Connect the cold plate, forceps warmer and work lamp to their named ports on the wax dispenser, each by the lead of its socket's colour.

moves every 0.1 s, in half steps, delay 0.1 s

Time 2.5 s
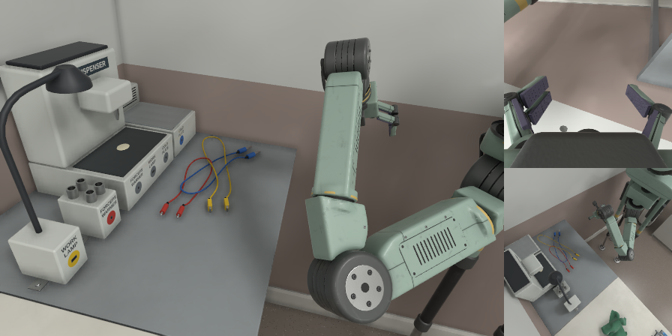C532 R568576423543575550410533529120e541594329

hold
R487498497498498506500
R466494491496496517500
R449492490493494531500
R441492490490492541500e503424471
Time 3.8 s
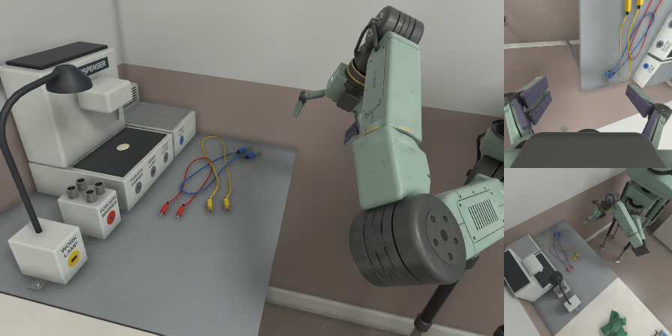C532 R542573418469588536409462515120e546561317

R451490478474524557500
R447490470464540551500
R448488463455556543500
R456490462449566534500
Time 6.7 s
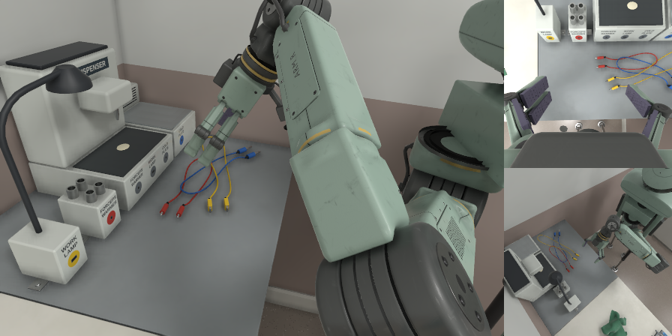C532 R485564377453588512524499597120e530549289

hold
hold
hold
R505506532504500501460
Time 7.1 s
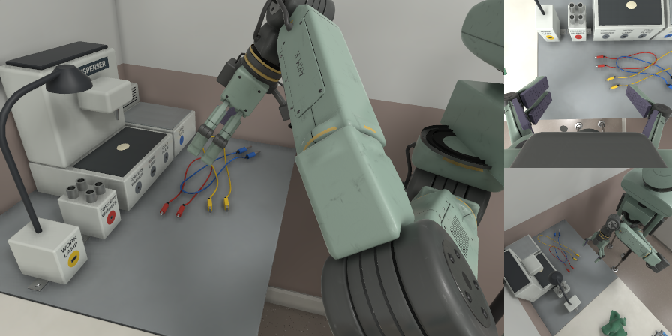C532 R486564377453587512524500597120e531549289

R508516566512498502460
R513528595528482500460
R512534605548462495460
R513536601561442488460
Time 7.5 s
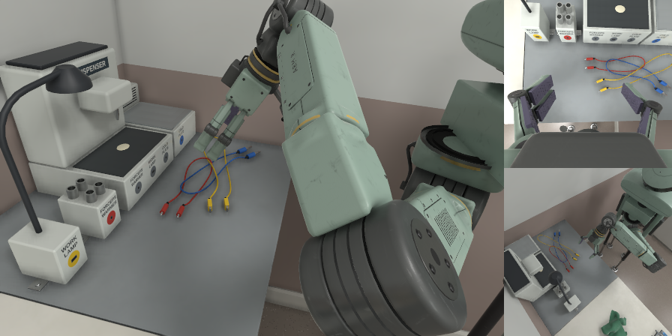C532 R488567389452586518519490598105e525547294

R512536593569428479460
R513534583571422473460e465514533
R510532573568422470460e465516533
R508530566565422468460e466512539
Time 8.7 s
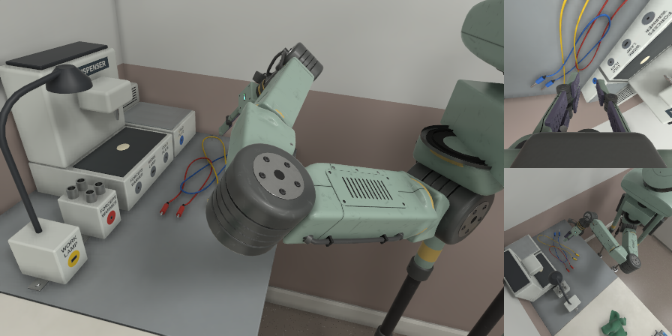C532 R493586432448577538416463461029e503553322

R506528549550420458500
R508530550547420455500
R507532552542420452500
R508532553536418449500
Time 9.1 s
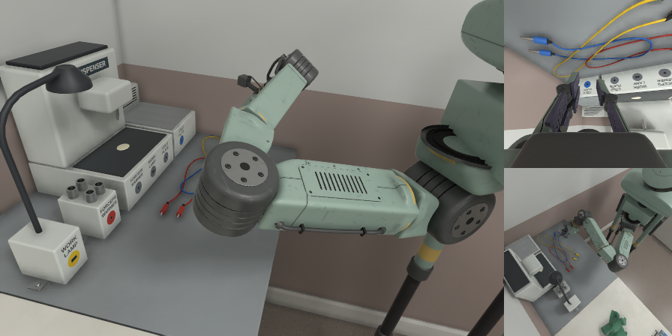C532 R494592443450579536449507414029e497560336

R508534553529416446500
R511536556518410443500
R511536556510412444500
R513536554500420446500e503496588
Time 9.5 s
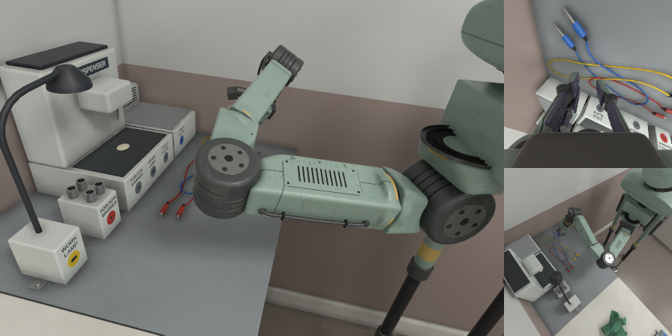C532 R496600454463589527514534407029e493567354

R510536552492432452500e508486582
R509530546486450460500e511490576
R510530542482468468500e514484571
R507526536485484475500e514486558
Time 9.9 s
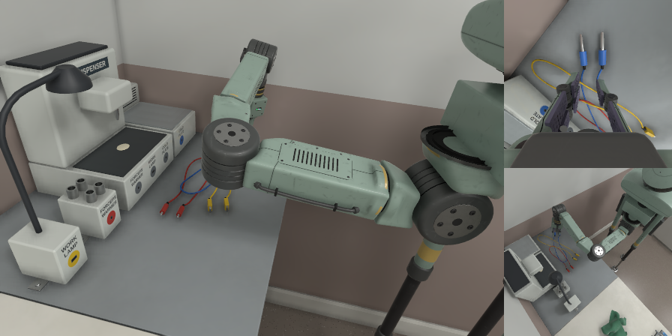C532 R498607465487599509566516426029e494567372

R503522534490494484500e512502551
R504514521494500492500e507508529
R502508507498500499500
R500500500
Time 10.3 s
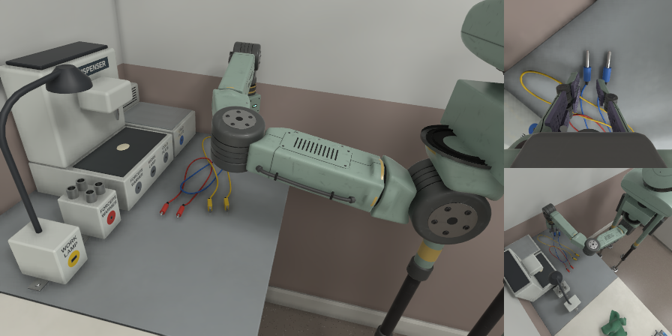C532 R499612472500600499572500431029e497566383

hold
hold
hold
R497516500501504498495
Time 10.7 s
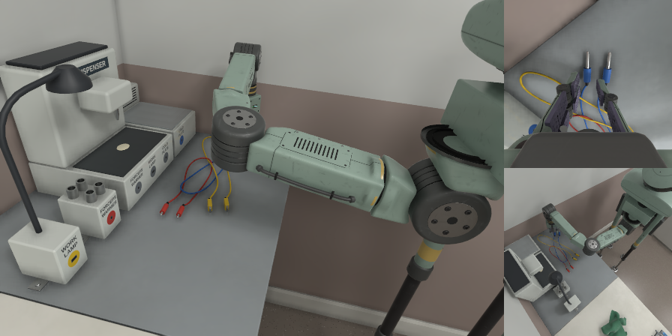C532 R499612472500600500572500431029e497566383

R494532501501506498500
R497538500
R500530500
R500524500
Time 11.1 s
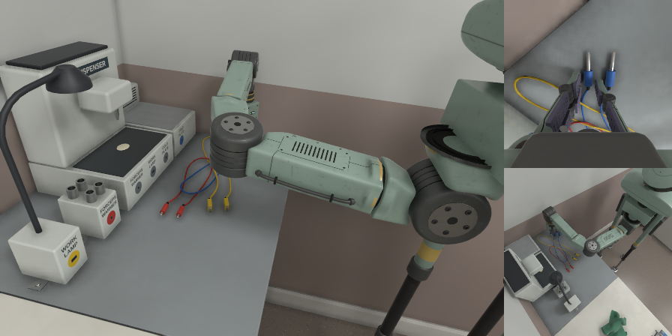C532 R499617472500600500570500429024e496569382

R500520500
R500512500
hold
hold
R500504500
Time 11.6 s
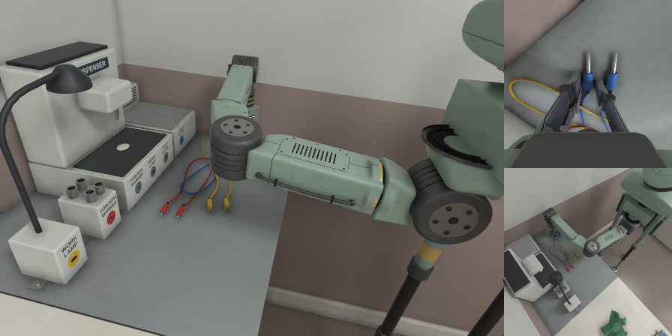C532 R499620472500600500570500429024e496570382

R498500499500500500490
R498498499500500500490
R498498499500500500490
R500498500500500500481
hold
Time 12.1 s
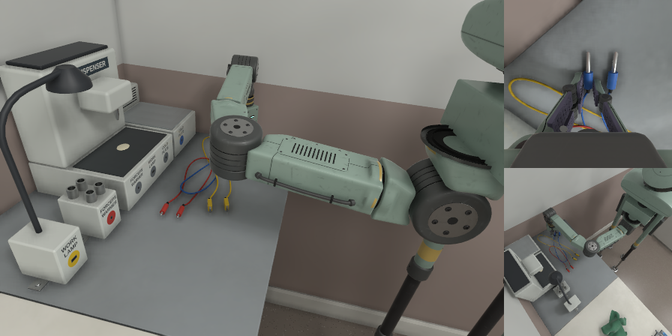C532 R498619472500600500571500429015e496570382

hold
hold
hold
hold
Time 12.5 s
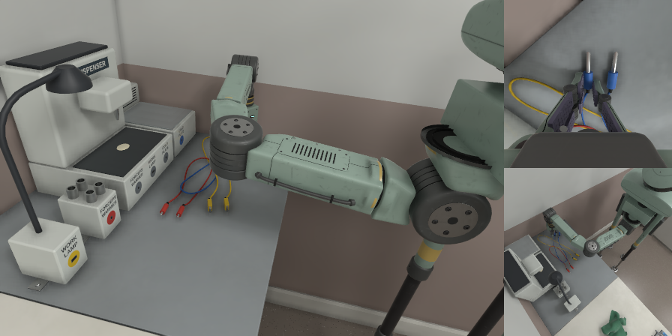C532 R498619472500600500571500429013e496570382

hold
R498470499505500504500
R496438499511506509500
R491420498521526522500
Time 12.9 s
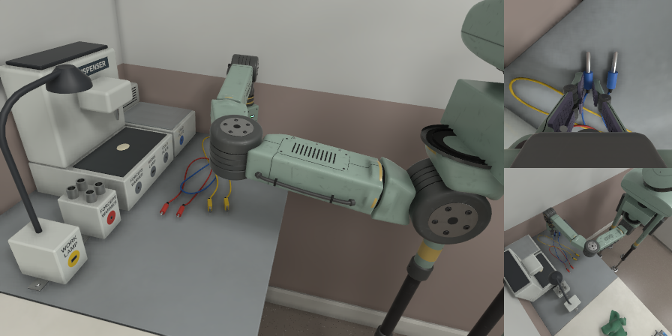C532 R498618472499600501570501429013e496569381

R487428497526550531500
R485442496521572538500
R485456496513588541500
R487472497503592544500
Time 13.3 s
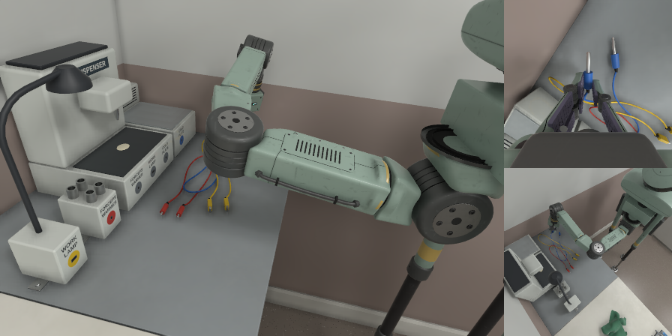C532 R496603471483597519542525413013e495562371

R487478497496590543500
R487482497487588541500e498494470
R487486497483588540500
R485492496477588538500
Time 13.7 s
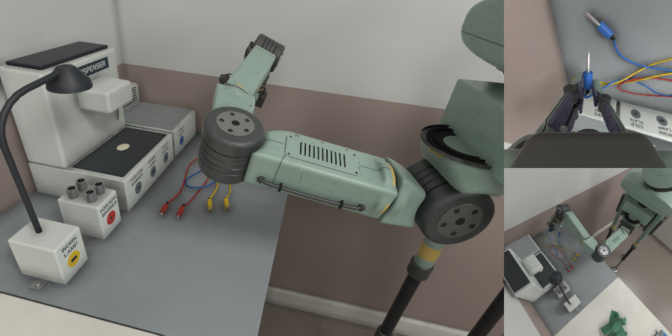C532 R493597470471590533473525407013e494559363

R487494494474586538500
R487496494471586536500
R485498496471588536500
R485498496469588534500
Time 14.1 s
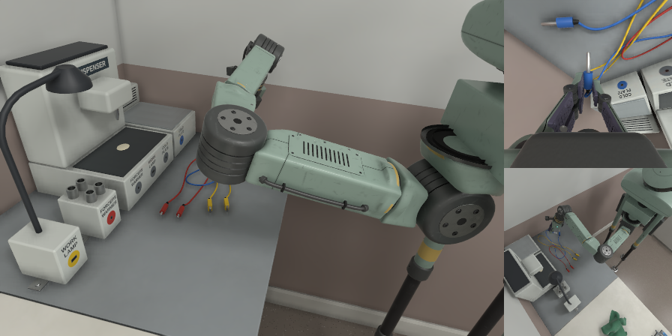C532 R490596469469588535421496439013e495556359

R485500496469588534500
R485502496469588534500
R485504496468588536500
R483506496468588533500
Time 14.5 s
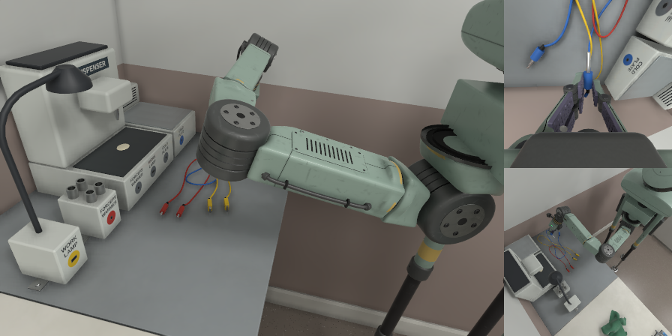C532 R487596468470588535405467500013e495554358

R483508496466590529500
R483510496463588524500e500504510
R483512496462588521500
R480518496460592514500
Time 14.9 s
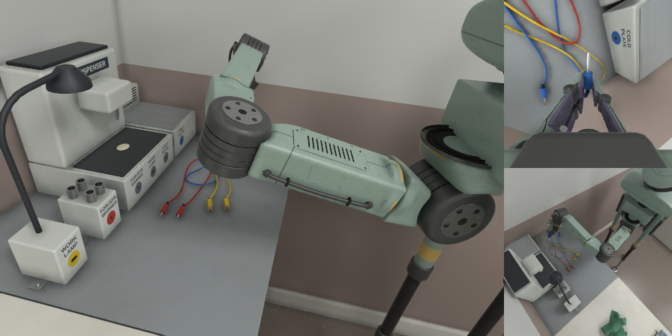C532 R484598468473591532434458562013e496553358

R478520495460594508500
R477524497460588501500
R474528497463580495500
R471534497466562488500
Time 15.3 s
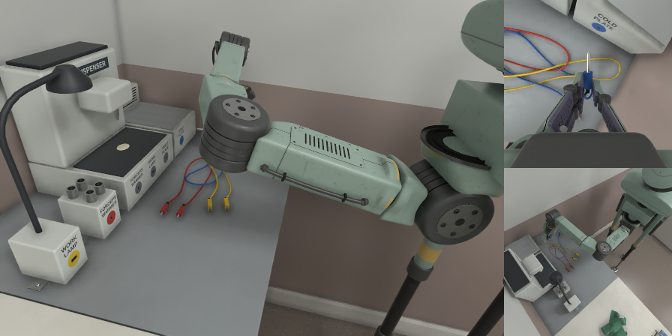C532 R479602467484597520489478597013e496554365

R469540500471544484500
R469542503479524488500
R473538504488508493500
R482524500494502498500
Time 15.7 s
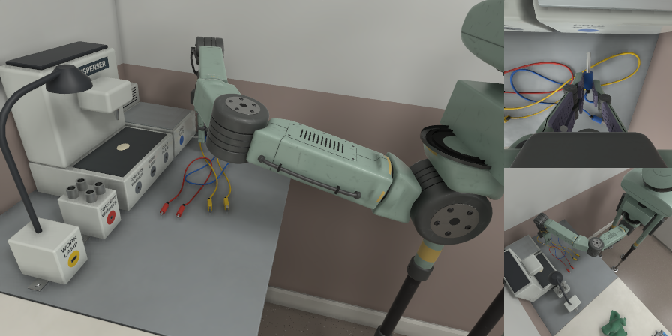C532 R473609467499600503522498598013e497558378

hold
hold
hold
R492502504500498500500
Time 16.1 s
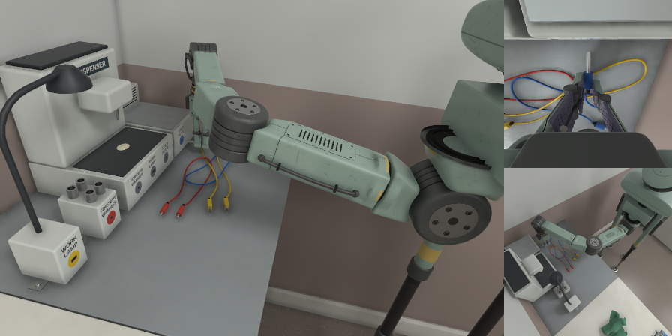C532 R471612467500600500522500597013e497560380

R485502509501496498500
R485502509
R488502506
R489500501
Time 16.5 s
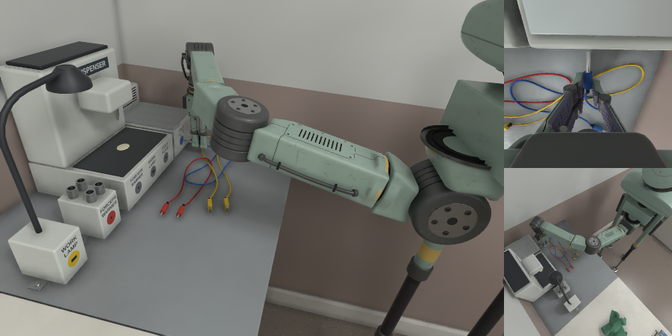C532 R469613468501600501521499598013e497560382

R490500502
R490500502
R492500501
R493500502
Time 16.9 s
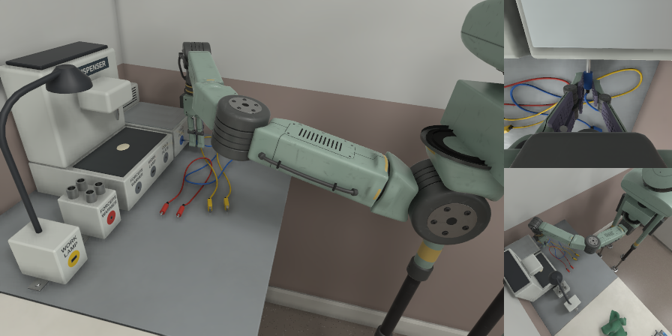C532 R467613468501600500521499598013e498561384

R496500502
hold
R499500502
hold
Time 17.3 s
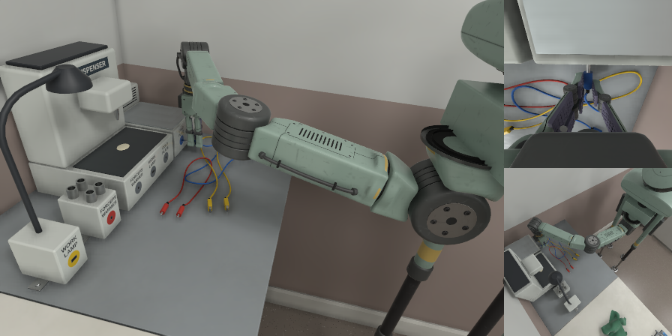C532 R466613468500600501521499598013e498561384

hold
R493500502
R483500505
R479500506
R478502505
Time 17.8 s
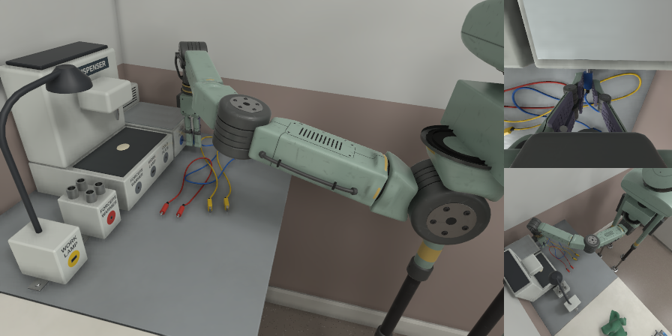C532 R464613469501600500520500598013e498561386

R477502507
R477502507
R470502509
R465502508
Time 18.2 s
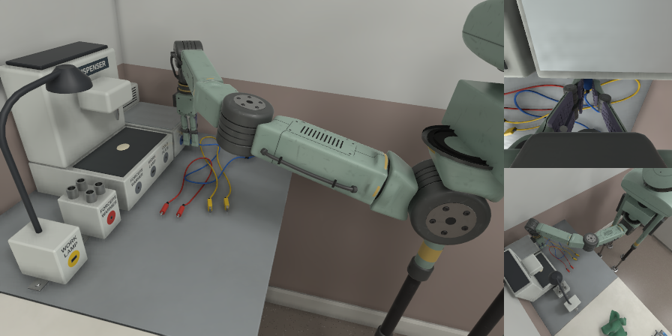C532 R462612469502600499520500598013e499561389

R474502507
R483502505
R489502504
R496502502
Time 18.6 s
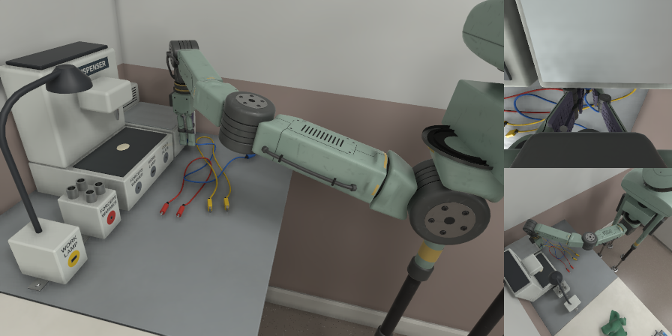C532 R460613470502600499520500598013e500561391

R500500500
R502500501
R502500501
hold
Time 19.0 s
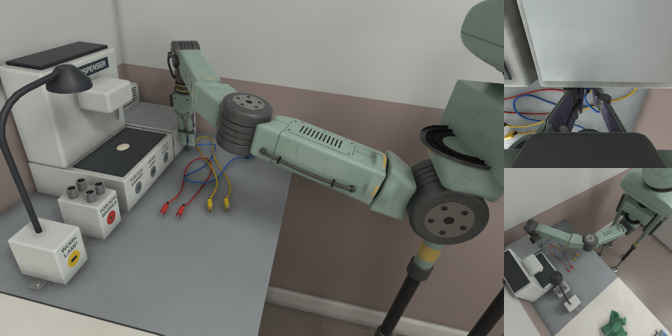C532 R460613470501600500521499598013e499561389

hold
R502500501499500502515
hold
hold
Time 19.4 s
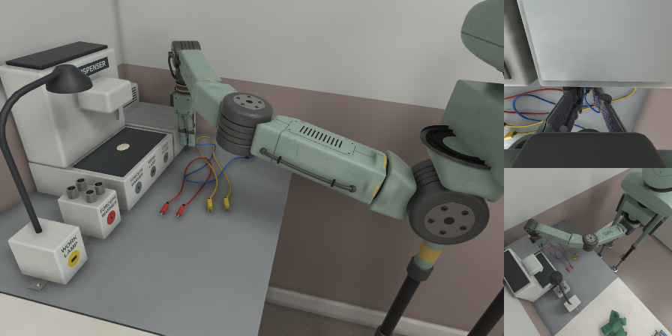C532 R460613470500600500520500598017e499561389

hold
hold
hold
R507490498505500504500
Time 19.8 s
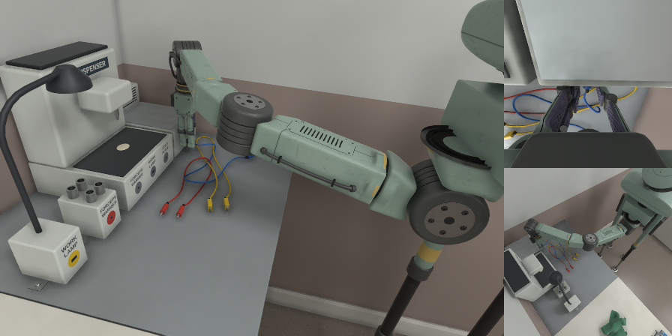C532 R460613470500600500520500598028e500561389

R521472496512498510500
R531460494525486517500
R536462493535466523500
R539472496545442521500
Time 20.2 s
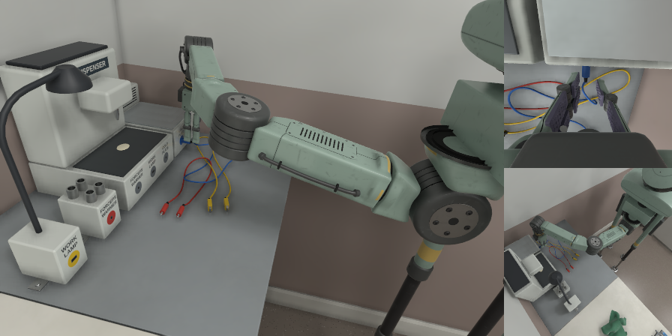C532 R465607469490599511515490598028e497558379

R538478498553424515500e490494399
R537482499557414503500e493506420
R535488498556412491500e495516437
R533492498554414482500
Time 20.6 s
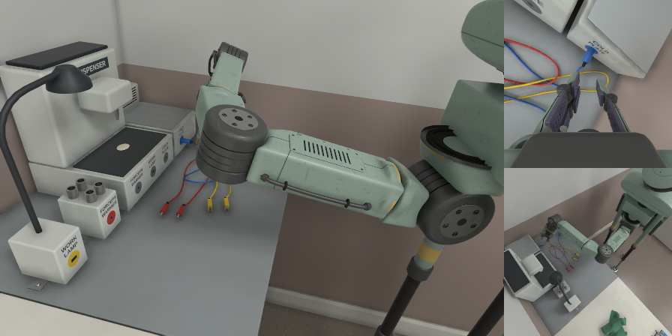C532 R472603469468588535466455583028e495556359

R530494498553416473500
R528496497548418467500
R527496499544418461500
R525498497540418458500
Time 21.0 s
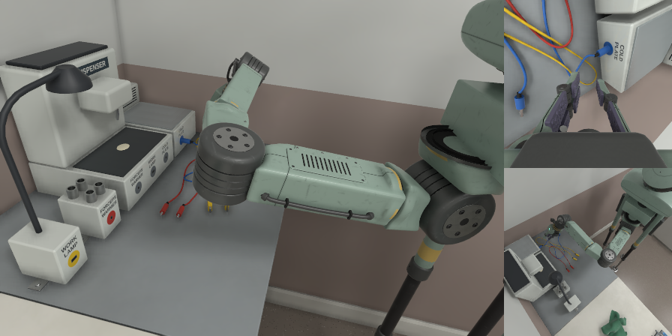C532 R478601468461581544421446529028e494561352

R525500497539418455500
R525502497539420455500
R525502497538420456500
R527502499539418455500e497544516
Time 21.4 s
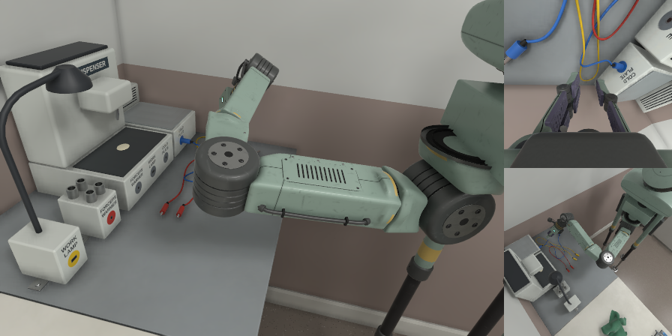C532 R484601468460581544410474466028e493567353

R527504499538420456500e497548516
R527504499535420454500
R525504497532418451500
R527508496526416449500
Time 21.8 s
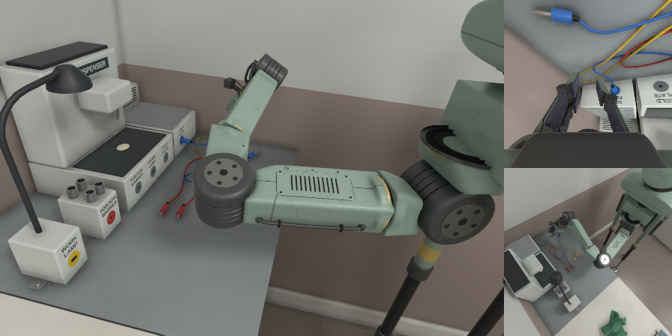C532 R489602467461582543442515420028e493576356

R528510497520414447500
R530510498513414446500
R531512497504410444500e503486547
R532514495496414448500e501446534
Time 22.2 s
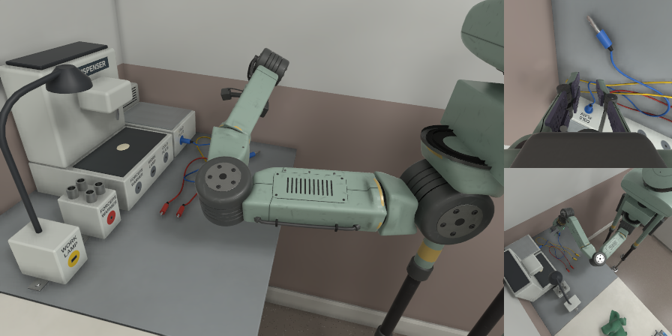C532 R495604467471590533508537407028e493582364

R533516494487420453500
R531518494482434459500
R527516496478454467500
R527520496477472474500e509408518
